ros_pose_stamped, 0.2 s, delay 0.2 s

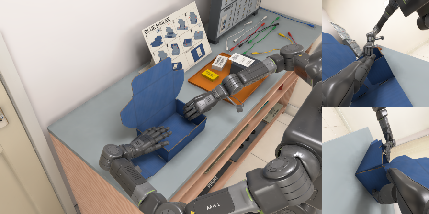R 484 -55 26, 52 15 -84, 9 97 23, 5, tips 14 48 122, 21 66 123, 4 69 123, -13 71 121, -28 75 109. L 484 199 16, -15 -46 -87, 5 88 -47, 30, tips 55 -104 75, 27 -143 97, 4 -154 102, -18 -145 97, -40 -123 85. Base. Camera 28 738 952, 45 -56 -69, -78 -63 0
right_pose: {position: {x: 0.4838, y: -0.0551, z: 0.0259}, orientation: {x: 0.073, y: 0.956, z: 0.099, w: 0.265}}
right_gripper: {position: 0.0048}
right_thumb: {thumb_x: 0.0141, thumb_y: 0.0476, thumb_z: 0.1216}
right_index: {index_x: 0.0205, index_y: 0.0658, index_z: 0.1231}
right_middle: {middle_x: 0.0044, middle_y: 0.0690, middle_z: 0.1230}
right_ring: {ring_x: -0.0129, ring_y: 0.0712, ring_z: 0.1214}
right_little: {little_x: -0.0278, little_y: 0.0748, little_z: 0.1091}
left_pose: {position: {x: 0.4844, y: 0.1990, z: 0.0164}, orientation: {x: -0.045, y: -0.967, z: 0.241, w: 0.067}}
left_gripper: {position: 0.0296}
left_thumb: {thumb_x: 0.0549, thumb_y: -0.1041, thumb_z: 0.0748}
left_index: {index_x: 0.0272, index_y: -0.1435, index_z: 0.0972}
left_middle: {middle_x: 0.0043, middle_y: -0.1538, middle_z: 0.1015}
left_ring: {ring_x: -0.0180, ring_y: -0.1448, ring_z: 0.0974}
left_little: {little_x: -0.0401, little_y: -0.1226, little_z: 0.0849}
base: {forward: 0.0000, left: 0.0000, turn_left: 0.000}

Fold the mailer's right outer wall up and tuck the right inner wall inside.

right_pose: {position: {x: 0.4858, y: -0.0535, z: 0.0261}, orientation: {x: 0.063, y: 0.953, z: 0.111, w: 0.275}}
right_gripper: {position: 0.0000}
right_thumb: {thumb_x: 0.0200, thumb_y: 0.0743, thumb_z: 0.1063}
right_index: {index_x: 0.0200, index_y: 0.0586, index_z: 0.1217}
right_middle: {middle_x: 0.0044, middle_y: 0.0669, middle_z: 0.1227}
right_ring: {ring_x: -0.0128, ring_y: 0.0698, ring_z: 0.1212}
right_little: {little_x: -0.0269, little_y: 0.0724, little_z: 0.1090}
left_pose: {position: {x: 0.4869, y: 0.1989, z: 0.0131}, orientation: {x: -0.043, y: -0.967, z: 0.241, w: 0.066}}
left_gripper: {position: 0.0297}
left_thumb: {thumb_x: 0.0517, thumb_y: -0.1046, thumb_z: 0.0760}
left_index: {index_x: 0.0272, index_y: -0.1434, index_z: 0.0972}
left_ring: {ring_x: -0.0181, ring_y: -0.1449, ring_z: 0.0972}
left_little: {little_x: -0.0402, little_y: -0.1227, little_z: 0.0849}
base: {forward: 0.0001, left: 0.0000, turn_left: 0.000}
